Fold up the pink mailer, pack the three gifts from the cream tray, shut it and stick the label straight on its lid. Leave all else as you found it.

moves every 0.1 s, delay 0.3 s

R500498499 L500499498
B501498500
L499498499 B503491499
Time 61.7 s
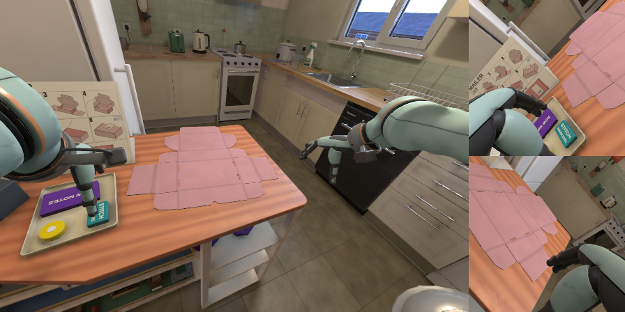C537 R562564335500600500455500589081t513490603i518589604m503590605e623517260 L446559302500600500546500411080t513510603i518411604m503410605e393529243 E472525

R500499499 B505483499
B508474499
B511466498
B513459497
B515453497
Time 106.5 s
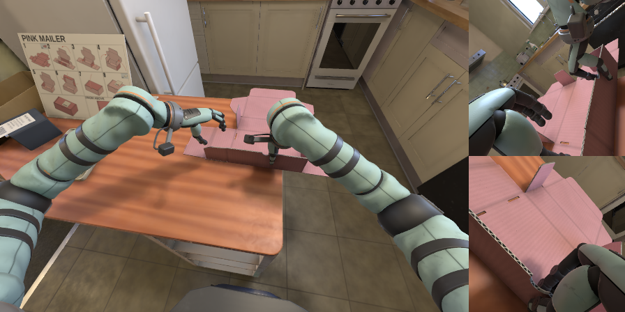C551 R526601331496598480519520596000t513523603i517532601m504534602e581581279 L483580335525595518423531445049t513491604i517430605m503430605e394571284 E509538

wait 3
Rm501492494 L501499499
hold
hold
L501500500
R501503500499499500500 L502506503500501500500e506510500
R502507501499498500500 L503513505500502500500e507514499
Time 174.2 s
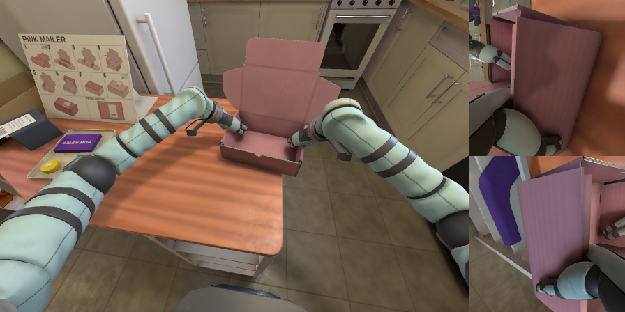C551 R555603348545574550411541521005t514545603i517564605m504561604e601577270 L497604367511580559406490532013t513467602i517441604m504442603e420573300 E509538

Lt504472485
hold
hold
R499498500 L503498498t504473484
R499495500 L503495498
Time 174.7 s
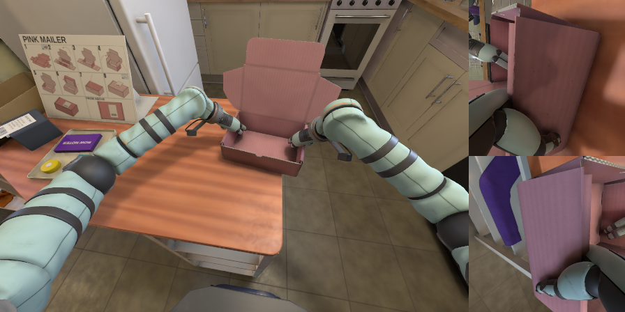C551 R555603348545574550411540521005t514545603i518564605m504560604e601577270 L497604367510580558406489532004t513465602i518448603m504447602e421573300 E509538

L503495498500501499500
Lt504474485
R497497499
Lm500503499
hold
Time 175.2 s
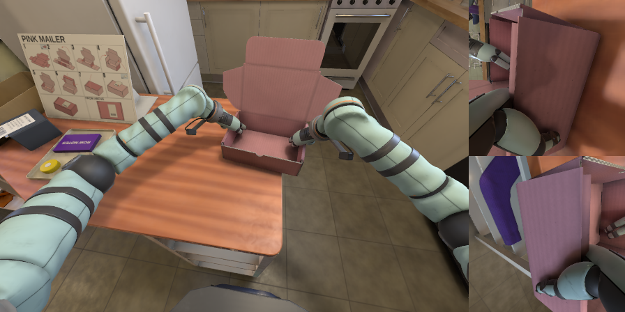C551 R555602348545574550411541521005t514545603i518564605m504560604e602577269 L497603366510581558406489532004t513464602i518447603m504447603e420573299 E509538

B500501500
B500507499
B500518499
B500531499
B500542499
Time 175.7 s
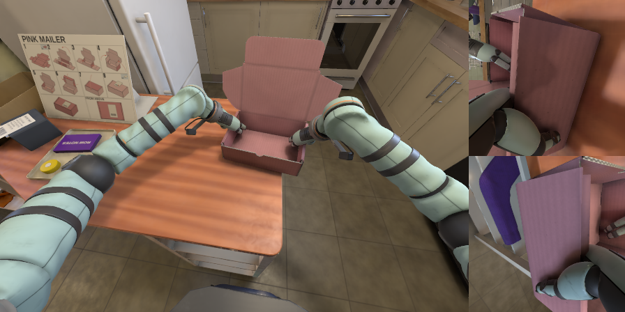C551 R555602348545574550411541521005t514544603i518564605m504560604e600577270 L497603366510581558406489532004t514463602i518447603m504447603e419573300 E509538

Lt503475485 B500551498
B500557497
B500561497
B500562498
B500560498
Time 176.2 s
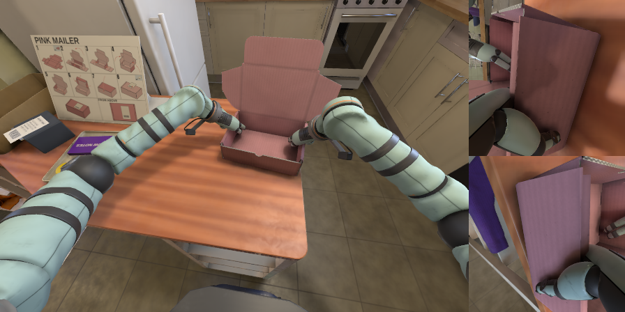C551 R555602348545574550411541521005t514544603i518564605m504560604e598577270 L496603367510581558406489532004t514463602i518447603m504447603e416573300 E509538

B500555498
B500548498
B500539498
B500527499
B500514500
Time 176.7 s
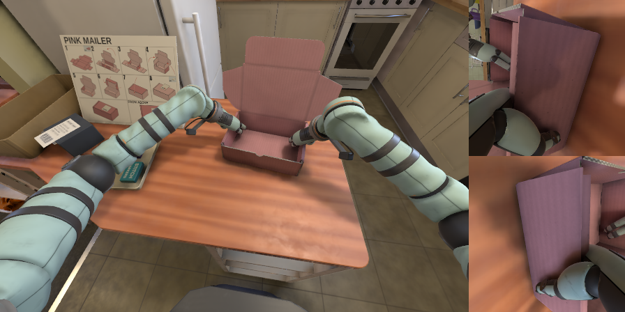C551 R556602348546574550411541521005t514544603i518564605m504560604e603577270 L497603366511581558406490532004t514463602i518447603m504447603e421573299 E509538

Rt495524486m500487494
hold
hold
Lm500504499
hold
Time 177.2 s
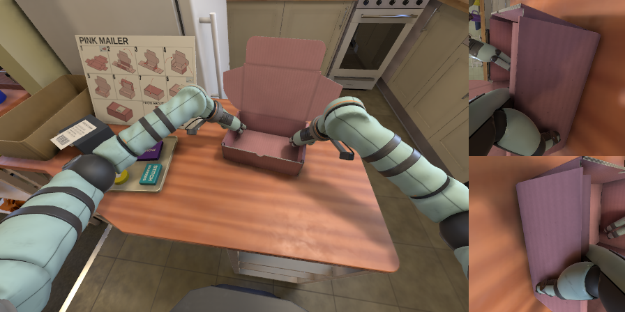C551 R556602348546574550411541521005t514544603i518564605m504560604e603577269 L498603366511581558406489532004t514463602i518447603m504447603e422573300 E509538

Lt503475486
Lm500504498
hold
hold
hold
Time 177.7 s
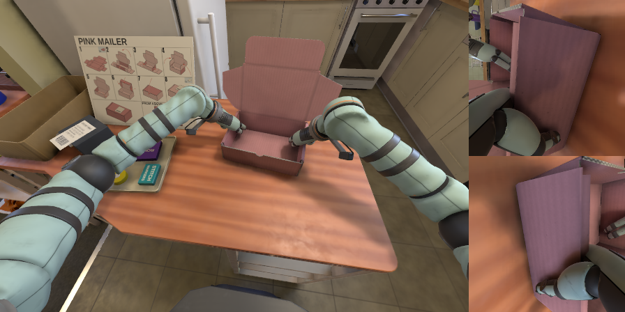C551 R555602348545574550411541521005t514544603i518564605m504560604e602577270 L497603366511581558406489532004t514464602i518447603m503447603e420573300 E509538

R493499494501498505500 L499497490500498499500
R489500488503496513500 L496497482500496499500
R487499486504496516500t496526485i501486497 L494497479500495499500
R487499486504495516500t496529483i500490497 L494498480500495499500t503475485
R488501489503495514500t497532482m500493497 L494499481500495500500
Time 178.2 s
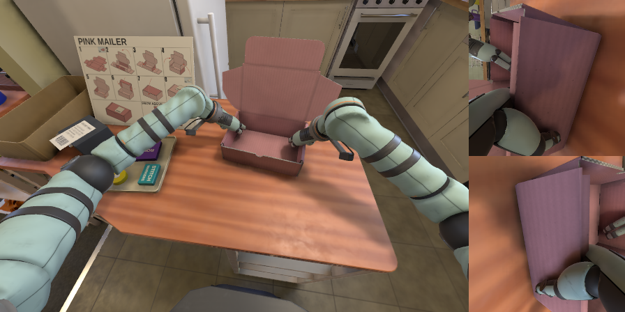C551 R554603347542575551409537520005t513543604i518562605m504558603e602577268 L496603365510581558405489530004t513463602i518447603m503447603e419573299 E509538

R490503492503496511500m500495498 L494500481500495500500
R493505495t499535481i500496499 L495499482500495499500
R496507497 L495499483500495499500
R497509498503497502500 L496501486500496499500
R499511499503497502500t509539477i499493498m500497500 L498503491t503476486
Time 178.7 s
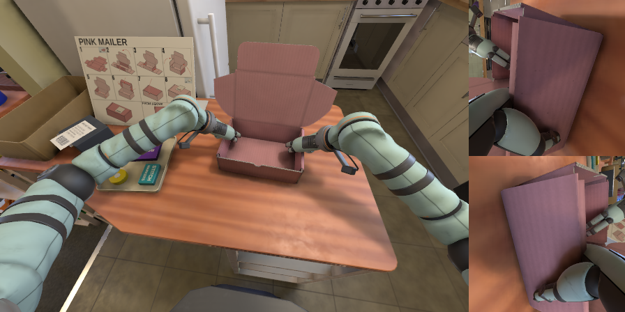C551 R549604342521581555402514517004t511536605i518554603m504552601e606584261 L491603356503580559403489520004t513463602i518447603m503447603e409574295 E509538

R500511500 L501504496i499511496
L502507499500500500500
L502509500
L502511500t504475485i499512496
Ri499493498
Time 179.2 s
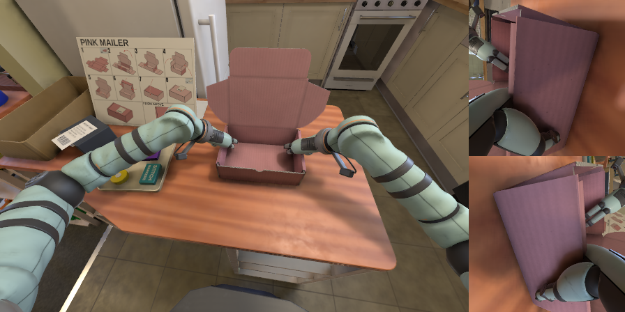C551 R549605342519582555402511517004t510538605i518555603m504555602e606585262 L489604351500581559402489514004t513463602i518446603m503447603e406575293 E509538

hold
hold
R500515501 L502514501502502499500
R500519501 L502518501
R500519501 L501518501
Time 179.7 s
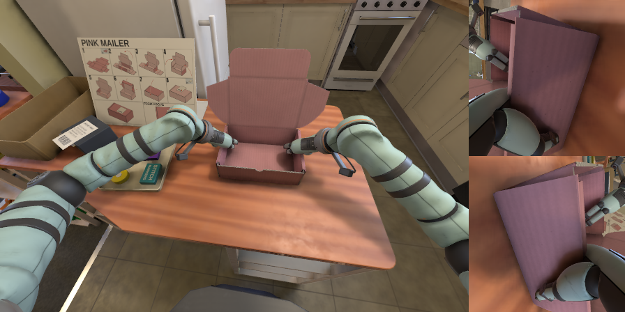C551 R549605343519582555402512517004t510538605i517555603m504555602e606585262 L489605351499582558401489513004t511464602i516447603m503447603e406576294 E509538

L501517502
R501518503 Lt507473484
hold
Rt508530485i500494498m500496499 Lt505479489i501508497m500502499
R501503505499500500500t502511497i500498500m500499500 L501503505499500500500t502492497i500503499m500501500
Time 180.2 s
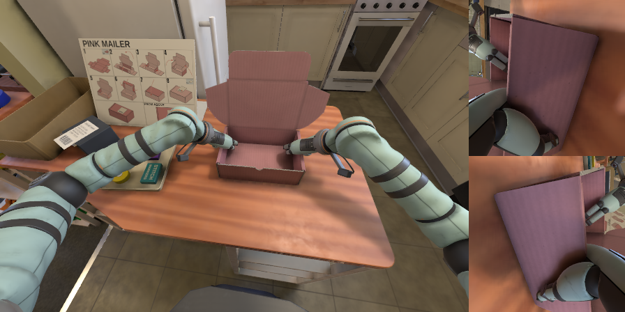C551 R549606343519582554402512517004t508539604i517555603m504555603e605586264 L489606351498582558401490512004t510465602i516448603m503448602e407577295 E509538

Rt500501500i500499500m500499500 Lt500501500i500499500m500499500
Rt500499500i500499500m500499500 Lm500499500
Rt501501500 L500502499t500501500i500498500m500498500
Lt500501499i500497500m500497500
Lt501507500i500493501m500493501
Rt500503499 Lt502520501i500486502m500487502
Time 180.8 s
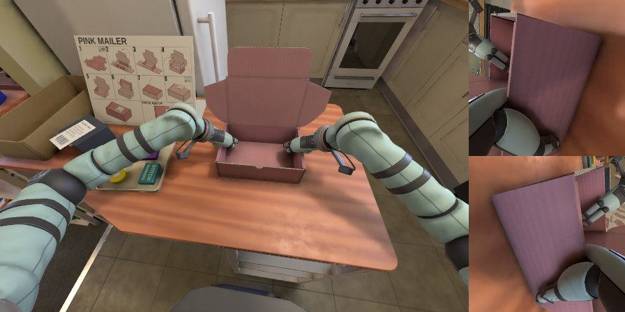C551 R548605342520583552402512518007t507536605i517556604m504556603e605584262 L489605350497583555401489511008t510468603i516447603m503447602e406575293 E509538

Rt500504499i500498499m500498499 Lt502525501i501481502m500482502
Lt502524501i501481501m500479502
Lt501516501i501484501
Rt500505498 Li501492500m500493500
Li500499500m500499500
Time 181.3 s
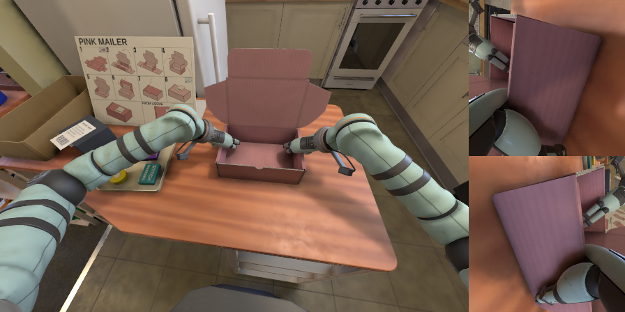C551 R548605342520583552402512518007t508536605i517556604m504556603e605584262 L489605350498583556401489512037t511484604i516433605m503434604e406575293 E509538

R501504499t501500498i500503500m501503499 Lt500492500i500505500m500506500
R501505499t504488499i500512501m501511501 L499505500t500489500i500509500m500511500
R501507499t507484498i500515502m500514502 L500507500i500510500m500512500
R501509500t506483499i501510501m499509502 L499508500t500491500i500509500m500512500
R502510501t502490501i501502501m499502502 L499509500t500491500i500509500m500512500
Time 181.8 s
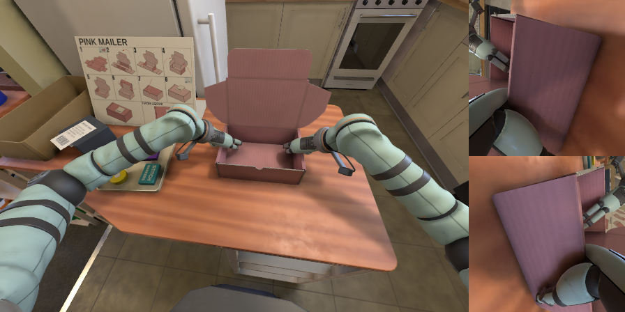C551 R548605342520583552402512518007t507536604i517557603m504556603e605584262 L489605350498583556401490512064t512498605i517420606m503421605e406575293 E509538

Rt499496501i500497500m500497501 L499509501t500492500i500510500m500505500
Ri500496500m500496500 Lt500497500i500505500m500505500
Ri500496500m500496500 Li500504500m500501500
Ri500496500m500496500 Lt501495499i500505499m500504500
Ri500495500m500495500 Lt500498500i500504500m500501500
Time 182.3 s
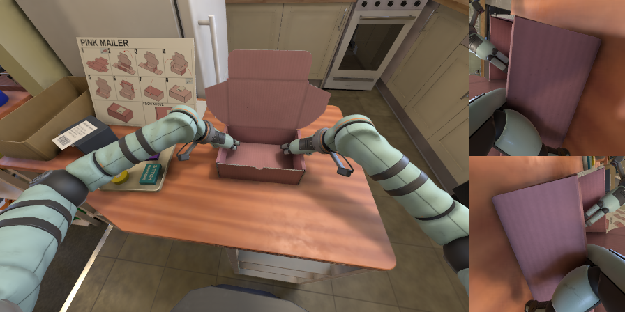C551 R548606342520584551402512518036t513519604i518568605m503567605e605585263 L489606350498584555401490512033t512483605i517435606m503439605e407576294 E509538

R503509501i500495500 L498509502i500502500
R503512501i500496500m500497500 L498512502
R503514502 L499514502
R504514502 L498514502
hold
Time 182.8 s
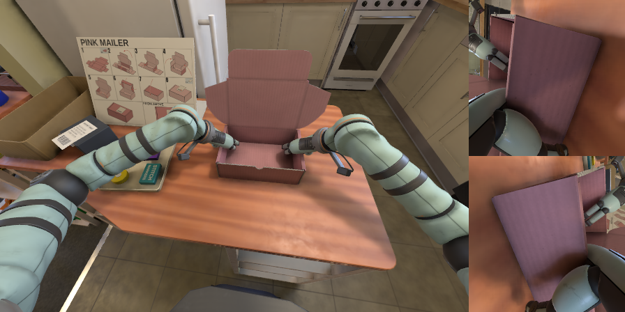C551 R548606342520584551402512518029t513519604i518561605m504560605e605585263 L489606350498584555401490512026t513480605i517441606m503442605e407576294 E509538

hold
R504501500t500495500i501506500m500506500 L497501501t500503500i501496500m500496500
R504488497t500489500i501513500m500511500 L496488498t500509500i502489500m500491500
R504474492t500484500i500517500m500516500 L496473493t500514500i501485500m500486500
R502462484t500485500i500514500m500515500 L495461484t500517500i500483500m500484500
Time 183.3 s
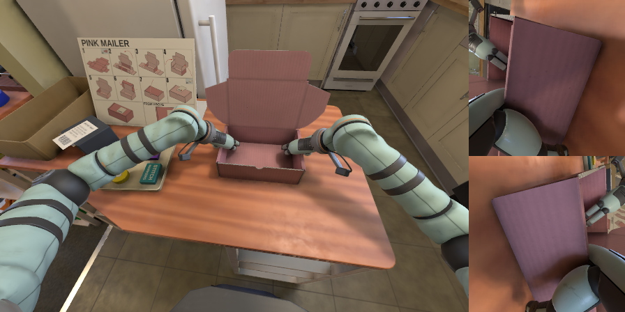C551 R548606342520584550402513518027t513519604i517559605m504559605e605584264 L490606350497584554401489511026t513480605i517442606m503441605e407575295 E509538

R501457478 L492457478i499489500
R503458476501501502500e513481497 L490458478500499498500
R508466480499504504500e513485494 L487467483498496497500
R512475485497507507500 L485475488496493495500
R515483488496510509500 L483484492494489493500
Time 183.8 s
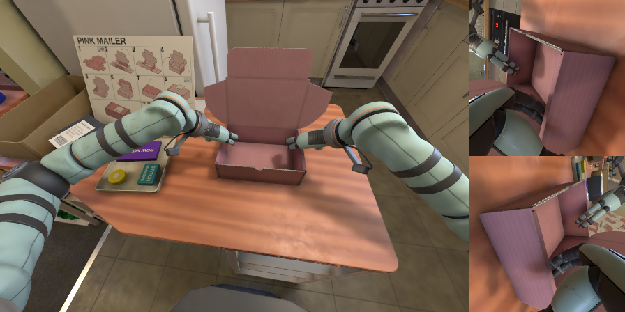C551 R549592335520582553402512518063t512502604i518578605m503577605e611577261 L486591343498582557401489512061t512497605i518423606m503424606e401567292 E509538

R517489489496512511500 L481489494492487491500
R518491489496513511500 L479490495492487490500
R518491489496513511500 L479491495493487491500
R518492490496513511500 L480492495493487491500e484497483
R519492490495513511500 L480492496492486491500
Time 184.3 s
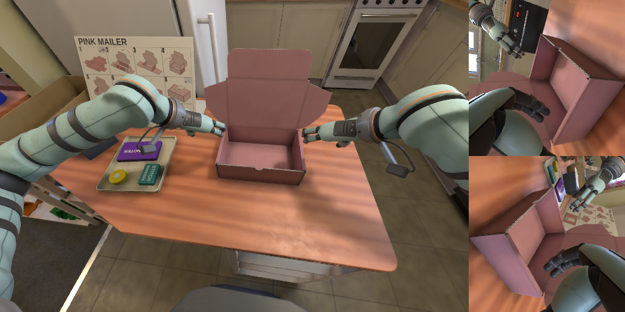C551 R555579326515587547405499532066t512500604i518579605m503579605e619570255 L478579337499587549400501496066t512500605i517421606m503422606e391558287 E509538

R519492490495513511500 L479492496492486491500
R518491490496513512500e508499480 L479492495492487491500
R518491489496513511500e507500480 L479491495493487490500
R519492489496513511500 L479491495493486490500
R519492490495513511500 L479492495492486491500
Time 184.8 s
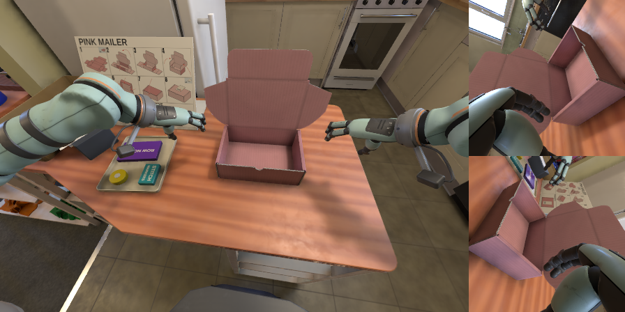C551 R566575320505593535420483557066t512500604i518579605m503579605e627568241 L465574334505593535407518467066t512500605i517421606m503422606e379552274 E509538

R517492491496512510500 L481493496493488492500
R511495494498508506500 L488495497496493495500
hold
hold
hold
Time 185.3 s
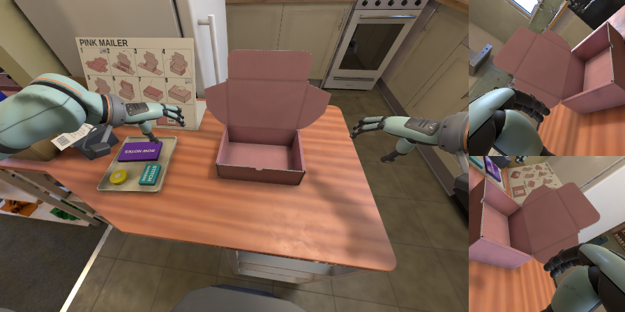C551 R576571315493596529440473576066t512500604i518579605m503579605e631566231 L455571332514596525422527443066t512500605i517421606m503422606e373545264 E509538

hold
R500499498500500500500
L499499498
L498499497
hold
